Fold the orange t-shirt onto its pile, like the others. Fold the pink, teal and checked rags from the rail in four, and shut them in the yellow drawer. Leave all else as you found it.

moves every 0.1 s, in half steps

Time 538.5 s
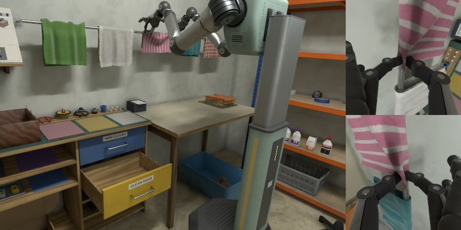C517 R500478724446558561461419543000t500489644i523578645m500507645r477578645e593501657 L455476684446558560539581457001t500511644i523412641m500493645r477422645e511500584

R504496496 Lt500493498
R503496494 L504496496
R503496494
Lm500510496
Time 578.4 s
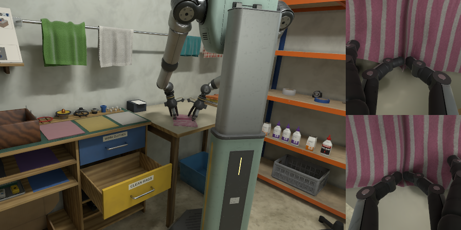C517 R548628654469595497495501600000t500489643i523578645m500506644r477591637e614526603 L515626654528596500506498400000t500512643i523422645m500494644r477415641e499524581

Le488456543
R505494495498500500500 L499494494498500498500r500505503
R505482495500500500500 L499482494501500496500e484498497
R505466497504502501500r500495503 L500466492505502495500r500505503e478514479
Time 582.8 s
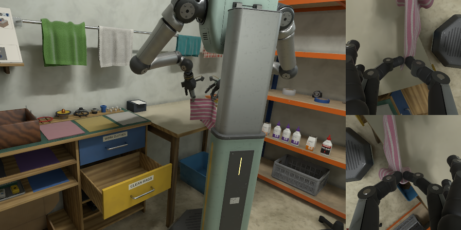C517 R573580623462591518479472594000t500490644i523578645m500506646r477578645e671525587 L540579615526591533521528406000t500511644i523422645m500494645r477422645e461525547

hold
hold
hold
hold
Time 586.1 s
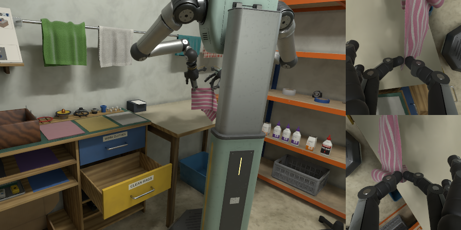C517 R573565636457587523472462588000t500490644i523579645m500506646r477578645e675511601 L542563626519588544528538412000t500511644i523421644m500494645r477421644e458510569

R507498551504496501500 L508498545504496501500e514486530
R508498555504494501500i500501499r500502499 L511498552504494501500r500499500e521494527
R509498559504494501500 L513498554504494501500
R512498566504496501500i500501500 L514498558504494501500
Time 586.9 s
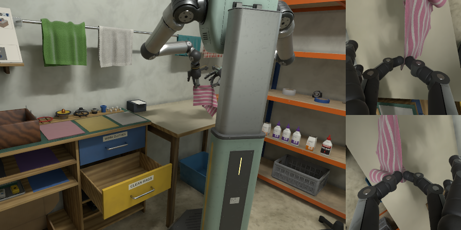C517 R578565667454585524466457584000t500490644i523580644m500506646r477580644e673507607 L547564654514586549534542416000t500511644i523420644m500494645r477420644e470508581

R513498571502496500500 L512500564504496501500t500492497m500510495r500502501e533496528
R510498556502496500500 L511498554504496501500t500491496i500501501m500512494e525492524
R507498543 L507498541t500492497i500501501m500510496e520492519
R503498521 L504498519502498500500t500491496m500512494
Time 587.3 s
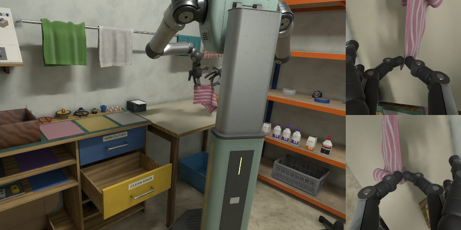C517 R581565679453585524464457583000t500490644i523580644m500506646r477580644e669505611 L550564665512586550536543417000t500511644i523421645m500494645r477421645e476507587

R501496504502500500500 Lt500495498i500502500m500507497r500501500
R499498496 Li500500499m500506498
R499498496 Li500499499r500499499
L497498497i500498499r500498499
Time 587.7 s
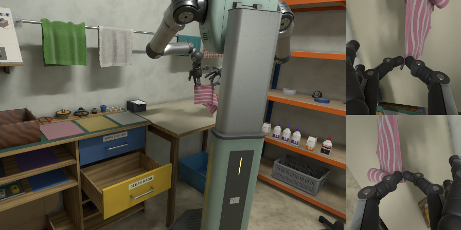C517 R581565679453585525464456582000t500490644i523580644m500506646r477580644e669505611 L550564665512585551536544418000t500511644i523422645m500494645r477422645e477507587

Li500498499
L496498499
R498498498 L496498499r500499500
R498498498 L496498499
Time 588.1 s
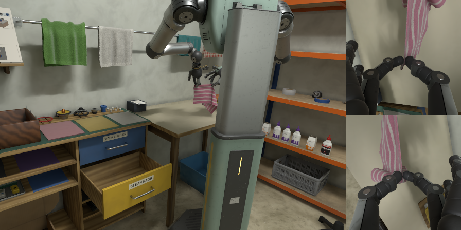C517 R581565679453585525464456582000t500490644i523580644m500506646r477580644e669505611 L549564666512585551536544418000t500511644i523420644m500494645r477420644e476507587

hold
R498498498
hold
hold
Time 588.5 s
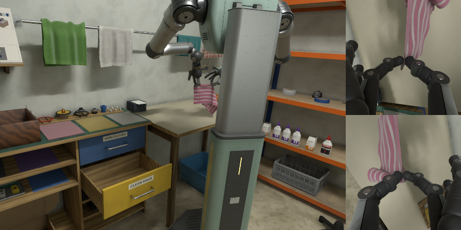C517 R580565679453585525464456582000t500490644i523580644m500506646r477580644e669505611 L549564666512585551536544418000t500511644i523420644m500494645r477420644e476507587

hold
hold
hold
hold
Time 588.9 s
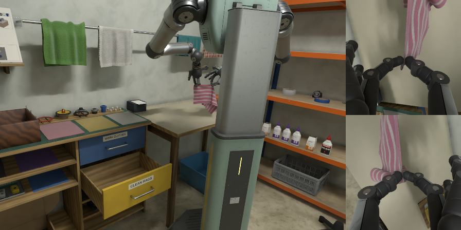C517 R580565679453585525464456582000t500490644i523580644m500506646r477580644e669505611 L549564666512585551536544418000t500511644i523420644m500494645r477420644e476507587

hold
hold
hold
hold
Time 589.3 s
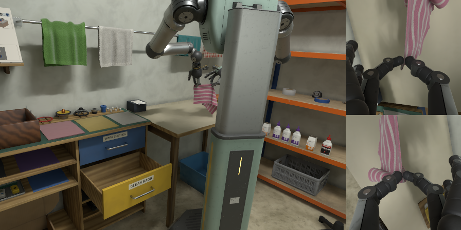C517 R580565679453585525464456582000t500490644i523580644m500506646r477580644e669505611 L549564666512585551536544418000t500511644i523420644m500494645r477420644e476507587

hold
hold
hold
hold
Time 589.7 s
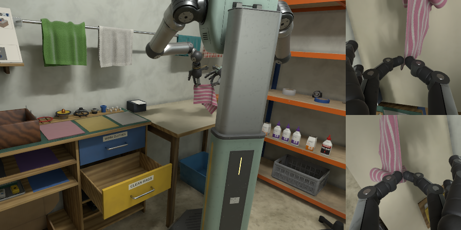C517 R580565679453585525464456582000t500490644i523580644m500506646r477580644e669505611 L549564666512585551536544418000t500511644i523420644m500494645r477420644e476507587

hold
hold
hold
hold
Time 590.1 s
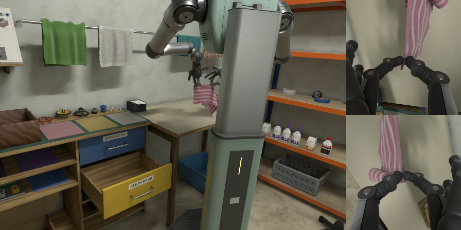C517 R580565679453585525464456582000t500490644i523580644m500506646r477580644e669505611 L549564666512585551536544418000t500511644i523420644m500494645r477420644e476507587

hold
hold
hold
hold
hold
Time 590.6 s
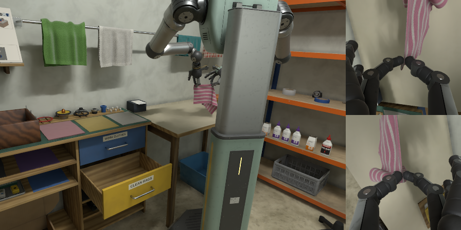C517 R580565679453585525464456582000t500490644i523580644m500506646r477580644e669505611 L549564666512585551536544418000t500511644i523420644m500494645r477420644e476507587

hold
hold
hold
R498512498498500498500t500505498m500493497 L499512496i500499500
R497526497i500501499r500501500 L497526495498500498500m500505498r500499499
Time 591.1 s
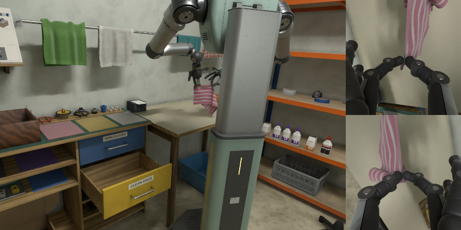C517 R580567679453585524464457583000t500489644i523580644m500506646r477580644e668505611 L549566666512585551536544418000t500511644i523420644m500494645r477420644e476507587

R491534494497498497500m500494497r500502499 L495536493497500497500t500496498i500498500r500498499
R487536493t500504498i500502499 L492538492497500497500
R483528492496500499500i500502499r500502499 L488530491497500497500i500499499r500498499
R480522487i500502499 L482520488i500499499
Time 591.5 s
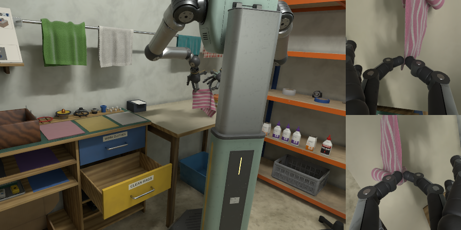C517 R578575678454586521463460584000t500489644i523582643m500507646r477582643e665508611 L547573664514587548537540416000t500511644i523418643m500494645r477418643e475510584

R472512486498500498500m500494498 L475514484498500498500r500499499
R465510482498500498500 L466510480r500499499
R455506480498500500500i500501500 L458506478498500498500e465492482
R454508477498500500500r500501499 L452508477i500499499r500499500
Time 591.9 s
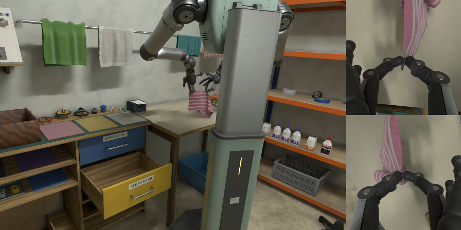C517 R570577674455587520462461584000t500489644i523584642m500506646r477583643e660510612 L540576661515587547538539416000t500511644i523417643m500494645r477417642e469510579

R454508477498500498500i500501500 L449508478498500500500r500499500
R454508477 L452510477496500499500t500496499
R458508478498500500500 L457510480i500499500
R460514479496500499500 L459512481498500500500
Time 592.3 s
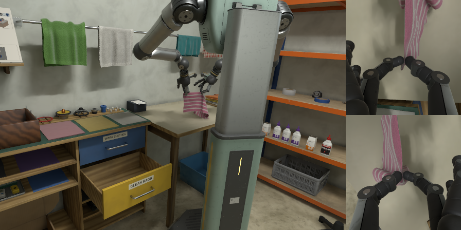C517 R561579670456588519462463585000t500489644i523584642m500506646r477584642e653513613 L530578657515588545538537415000t500511645i523416642m500494645r477416642e461509573

R465518482 L465512482496500499500
R467520484496500499500 L467516482
R469524485496500499500 L469518485497500497500
R471526485497500497500 L471520485
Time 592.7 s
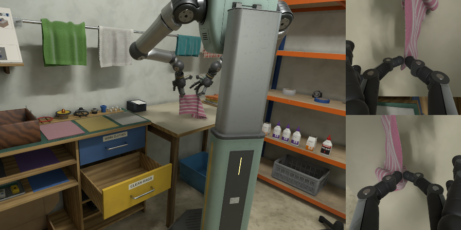C517 R554584667456589516462466586000t500489644i523584642m500506646r477584642e647515614 L523582654516589543538535414000t500511645i523416642m500494645r477416642e457509569

R471530483 L471520485496500499500
R471530485498500500500e469504503 L471522483496500499500
R473532484496500499500 L472518486
R472532486496500499500 L472518486496500499500
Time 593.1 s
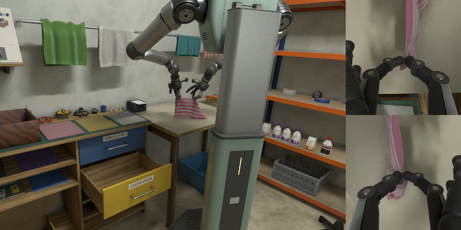C517 R546592664458590513461469587000t500489644i523584642m500506646r477584642e640517614 L516587651517590541538532413000t500511645i523416642m500494645r477416642e454509564

R473532484 L474516486e489492493
R471532483498500500500 L474514486497500497500
R471528485498500500500 L476510487
R472528486 L474508488
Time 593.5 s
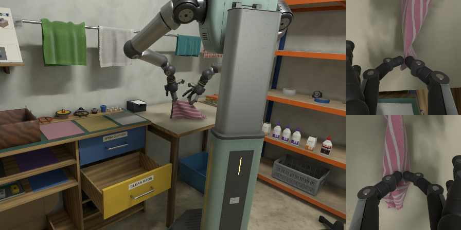C517 R540599661458590512461470587000t500489644i523584642m500506646r477584642e633519613 L510591648519590539539530413000t500511645i523416642m500494645r477416642e451507562

R471528483 L478506489
R471526483 L478504487
R474524486 L482504488
R478522487 L486502491
